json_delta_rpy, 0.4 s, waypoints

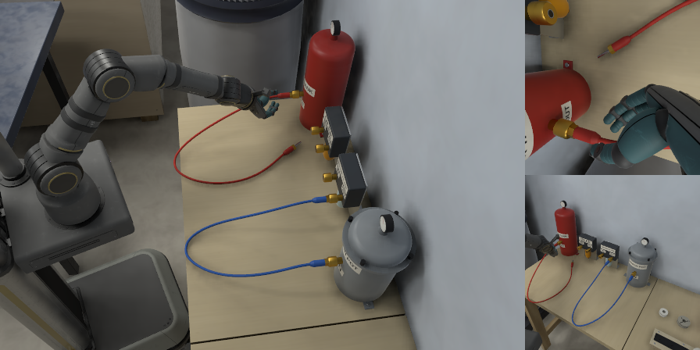R 668 79 123, 88 43 -21, -9 -29 -95, 27, tips 13 19 104, 18 59 105, 4 58 105. Base. Camera 194 -761 1130, 27 50 -82, 90 -43 3

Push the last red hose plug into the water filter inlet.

{"arm": {"position": {"x": -17.9, "y": -46.0, "z": -0.5}, "rotation": {"roll": -14.6, "pitch": 4.5, "yaw": 5.8}, "grip": 0.31, "thumb": {"thumb_x": 0.1, "thumb_y": 1.0, "thumb_z": 0.5}, "index": {"index_x": 0.2, "index_y": -1.2, "index_z": 0.2}, "middle": {"middle_x": 0.1, "middle_y": -0.6, "middle_z": 0.5}}, "base": {"forward": 0.1, "left": 0.0, "turn_left": 0.0}}
